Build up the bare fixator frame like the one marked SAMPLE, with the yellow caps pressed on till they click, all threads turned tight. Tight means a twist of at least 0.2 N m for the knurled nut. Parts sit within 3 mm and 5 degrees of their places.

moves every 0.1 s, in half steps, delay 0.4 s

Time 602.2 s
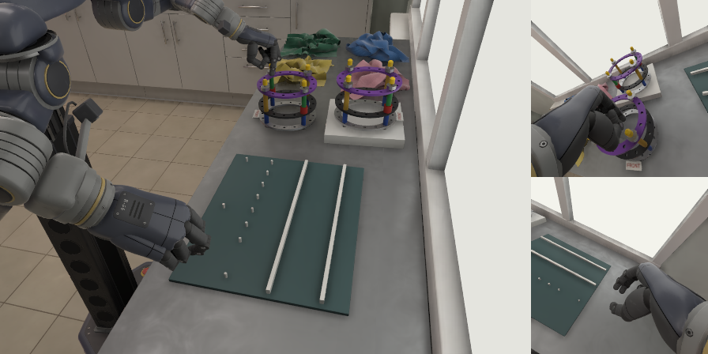C538 R463601345505594534599500483024t515527625i524566625m507567625r490540566l478539560e378604347 L498613516521598494403520485000t521456580i517451625m506456574r490460566l478461560e426576586

L521512498
L506510500
hold
hold
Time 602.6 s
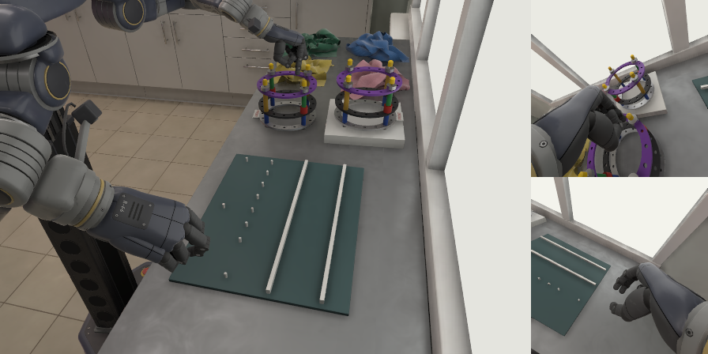C538 R462601344505594534599500483024t515527625i524566625m507567625r490540566l478539560e378604347 L516613513521598494403520485000t521456580i517452624m506456574r490460566l478461560e438574580

hold
L496504502
L494510500
L496512500
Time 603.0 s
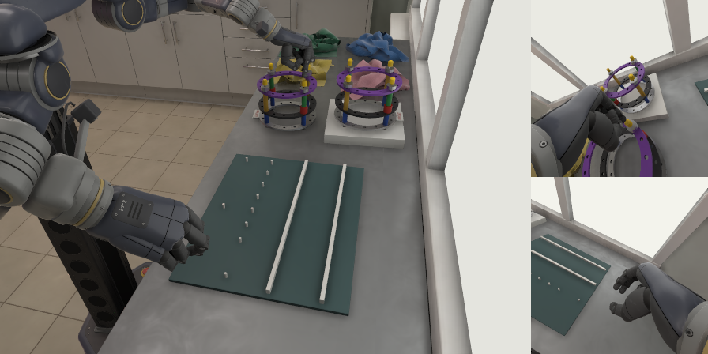C538 R462601345506594534599500483024t515527625i524566625m507567625r490540566l478539560e378604347 L519615513521598494403520485000t521456580i517452624m506456574r490460566l478461560e440576579

L498510501
L498510501
L496514502
L496520502i500499500
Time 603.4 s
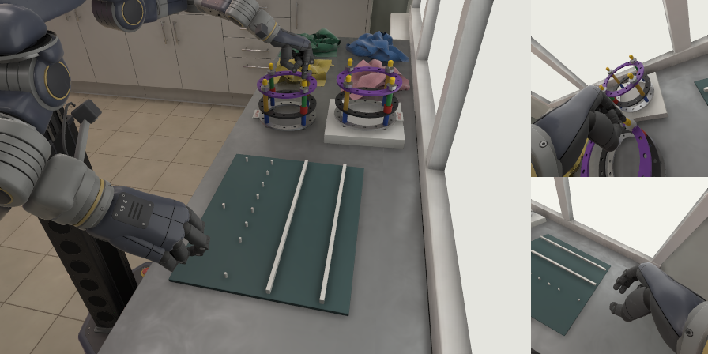C538 R462601345506594534599500483024t515527625i524566625m507567625r490540566l478539560e378604347 L518616512521598494403520485000t521456580i517452624m506456574r490460566l478461560e439577579

L498524501
L498530501e501508497
L496534502i500499500e501504497
Le499510498
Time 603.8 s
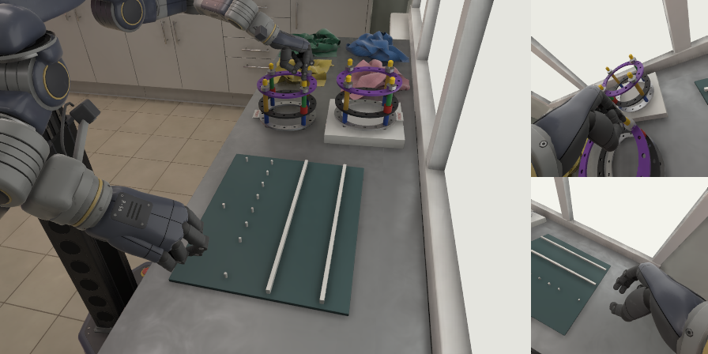C538 R462601344506594534599500483024t515527625i524566625m507567625r490540566l478539560e378604347 L518617512522597494404521485000t521456580i517452624m506456574r490460566l478461560e439578579

hold
L496532502
hold
L496528502
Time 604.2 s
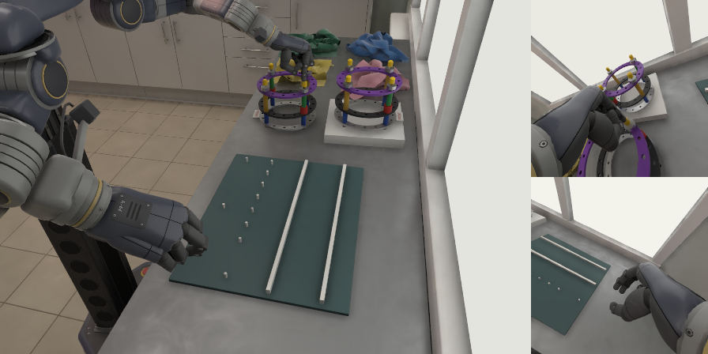C538 R462601344506594534599500483024t515527625i524566625m507567625r490540566l478539560e378604347 L518617512524597494404523485000t521456580i517453624m506456574r490460566l478461560e439578579

L496510502
L497488508
L504474535i499498501e480478515
L509468568i500499501e457476527
L509480587i500498501e443486530
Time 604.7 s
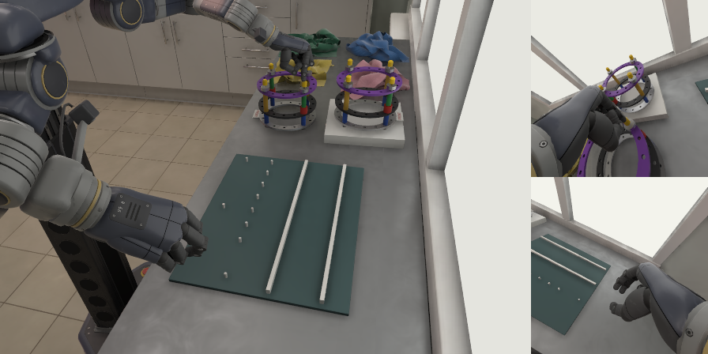C538 R462601344506594534599500483024t515527625i524566625m507567625r490540566l478539560e378604347 L518617512524597494404523485000t521456580i517453624m506456574r490460566l478461560e439578579

L511492593e444496526
L514498583e454496520
L512500564
L507508543
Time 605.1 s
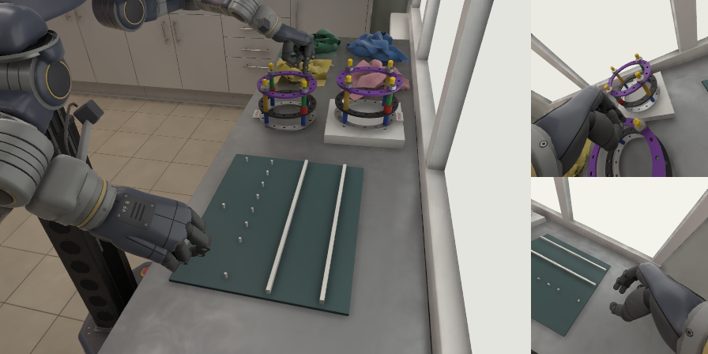C538 R463601344505594534599500483024t515527625i524566625m507567625r490540566l478539560e378604347 L520613520521598494403520485000t521456580i517453624m506456574r490460566l478461560e435575582

L502514525
hold
L497502503
hold
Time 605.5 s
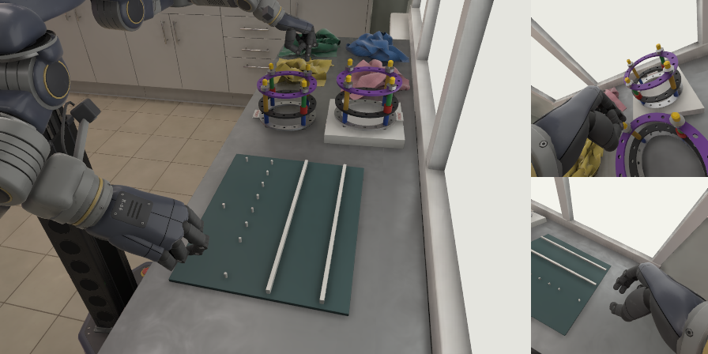C538 R462601345506594534599500483024t515527625i524566625m507567625r490540566l478539560e378604347 L523613537521598494403520485000t521456580i518452625m506456574r490460566l478461560e425574586

hold
L497504497
L496510495
L497512497
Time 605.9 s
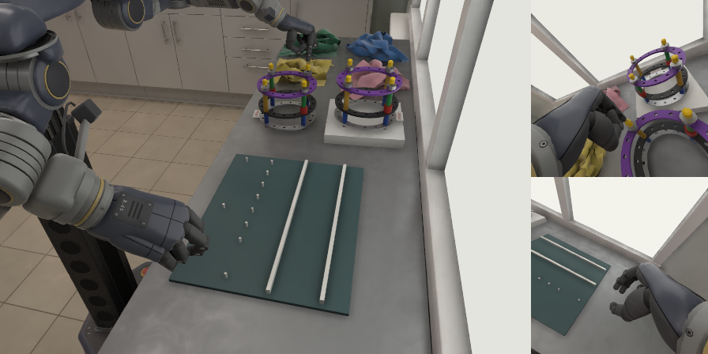C538 R462601345506594534599500483024t515527625i524566625m507567625r490540566l478539560e378604347 L523615541521598494403520485000t521456580i518452625m506456574r490460566l478461560e423575587

L497510499
L498510501
L496514502
L496518502
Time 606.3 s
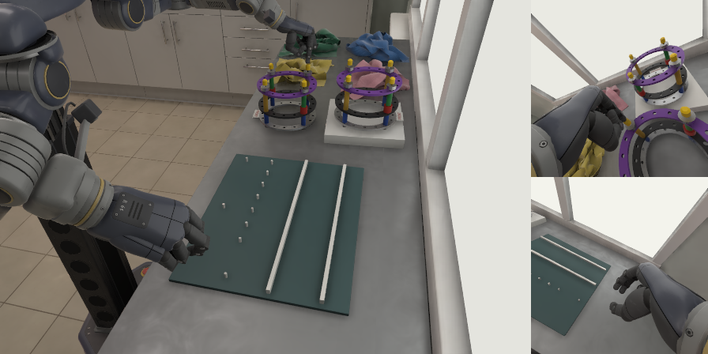C538 R462601345506594534599500483024t515527625i524566625m507567625r490540566l478539560e378604347 L523616540521598494403520485000t521456580i518452625m506456574r490460566l478461560e423576587

L498524501i499500500
L499530503
L496534502
hold
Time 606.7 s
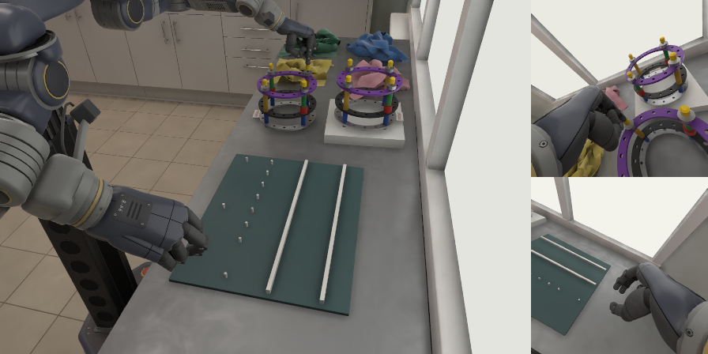C538 R462601344506594534599500483024t515527625i524566625m507567625r490540566l478539560e378604347 L523617540522597494403521485000t521456580i518452625m506456574r490460566l478461560e423577586

hold
L499532503i500503499
hold
hold
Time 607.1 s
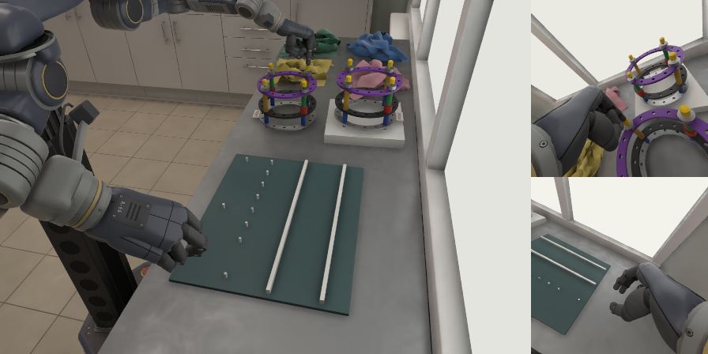C538 R462601344506594534599500483024t515527625i524566625m507567625r490540566l478539560e378604347 L523617540524597494404523485000t521456580i517451625m506456574r490460566l478461560e422579586

L497524503i500503499
L497514503e501490502
L497506503
L496498502i500504499
L496492502
L496488502
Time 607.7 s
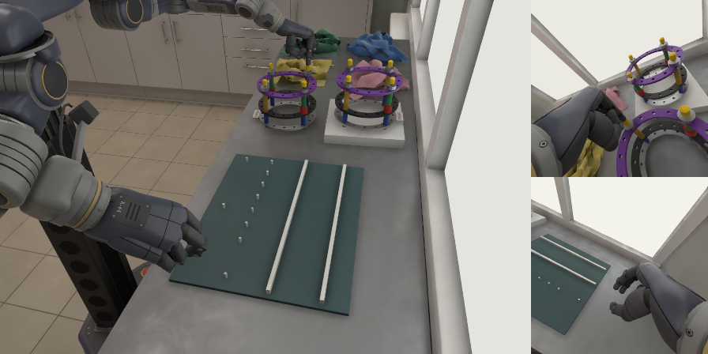C538 R462601344506594534599500483024t515527625i524566625m507567625r490540566l478539560e378604347 L523617540524597494404522485000t521456580i517451625m506456574r490460566l478461560e422579586

Li500499500
Li500498501
L498498501
hold
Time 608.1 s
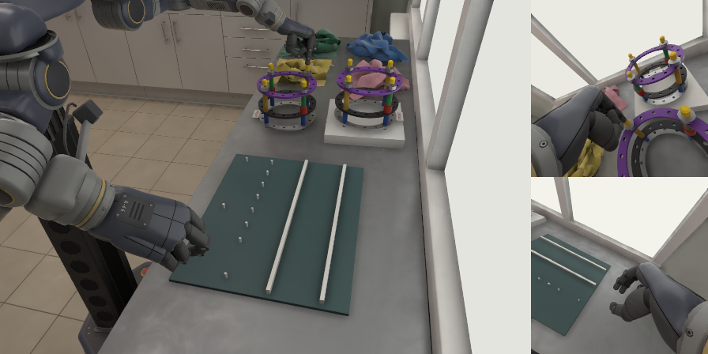C538 R463601345505594534599500483024t515527625i524566625m507567625r490540566l478539560e378604347 L523617540521598494403520485000t521456580i518454624m506456574r490460566l478461560e423576586

hold
L494502502
L493504503
L494506500
L497508499
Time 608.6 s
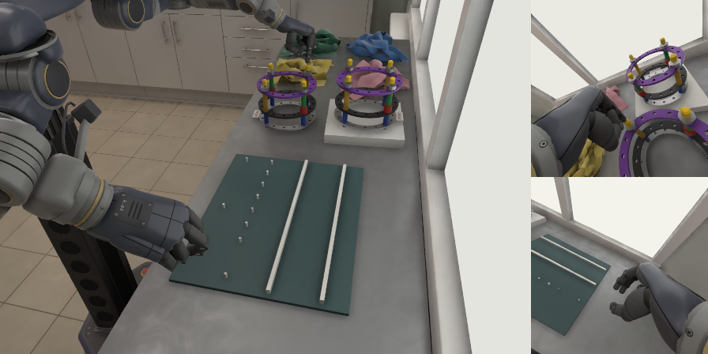C538 R462601345506594534599500483024t515527625i524566625m507567625r490540566l478539560e378604347 L523615540521598494403520485000t521456580i518453624m506456574r490460566l478461560e423576587

L498510501
L498512501
L498516501i499499500
L498522501
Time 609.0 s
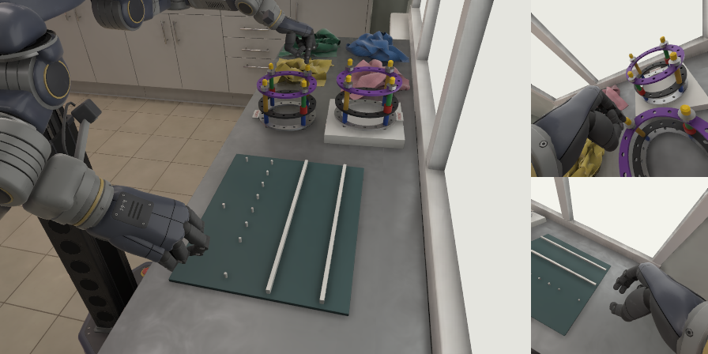C538 R462601345506594534599500483024t515527625i524566625m507567625r490540566l478539560e378604347 L522616540521598494403520485000t521456580i518453624m506456574r490460566l478461560e422576587

L498528501
L497534503
Li499497501
hold
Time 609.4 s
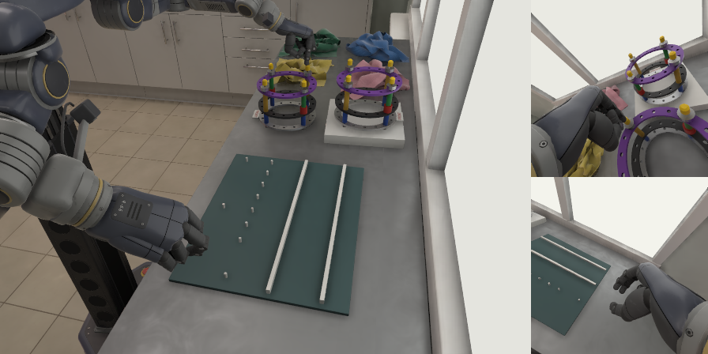C538 R462601344506594534599500483024t515527625i524566625m507567625r490540566l478539560e378604347 L523617540522597494403521485000t521456580i517453624m506456574r490460566l478461560e422578587

L499534503
hold
L499530503
L499512503e504490500
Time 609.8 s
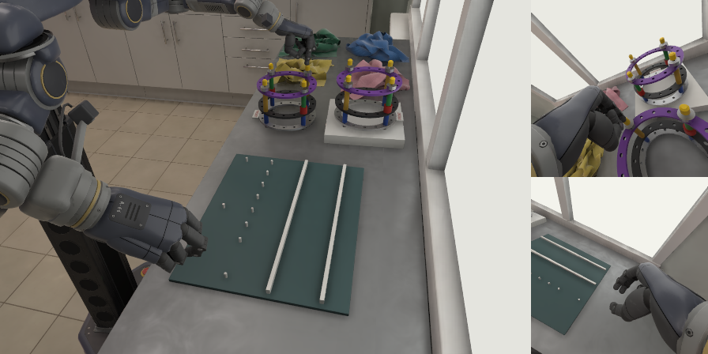C538 R462601344506594534599500483024t515527625i524566625m507567625r490540566l478539560e378604347 L523617540524597494404523485000t521456580i517453624m506456574r490460566l478461560e422579586

L493490505
L467476510
L436470512i500501500
L410478514e422488516
L407490516e413494511
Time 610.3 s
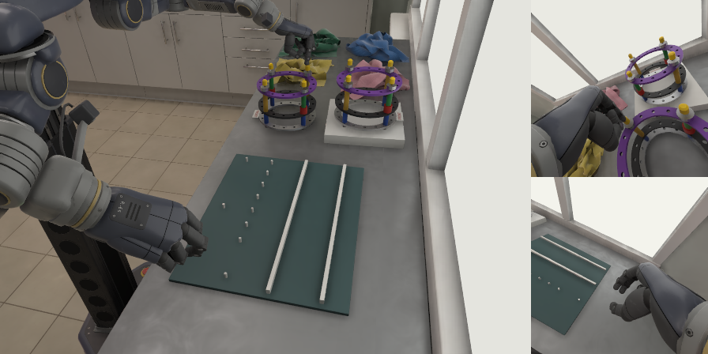C538 R462601344506594534599500483024t515527625i524566625m507567625r490540566l478539560e378604347 L522617540522597494403521485000t521456580i517451625m506456574r490460566l478461560e422577587

L419498515i500501500e418496506
L439502511i500501500
L459510506
L477514503
